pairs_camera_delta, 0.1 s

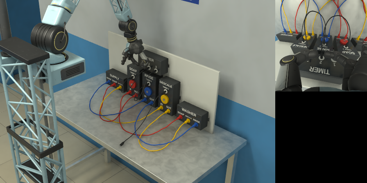R 16 -159 2422, 26 81 52, -69 -22 69, 17, tips 0 -21 157, 30 124 157, 0 19 160, -30 125 157. Camera 1382, 0 -88 -48

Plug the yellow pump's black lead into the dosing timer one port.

position x=-5 y=+0 z=-10 rotation rx=+0.0 ry=+10.5 rz=+5.8 grip=-1 thumb thumb_x=+0 thumb_y=+0 thumb_z=+0 index index_x=+0 index_y=+0 index_z=+0 middle middle_x=+0 middle_y=+0 middle_z=+0 ring ring_x=+0 ring_y=+0 ring_z=+0
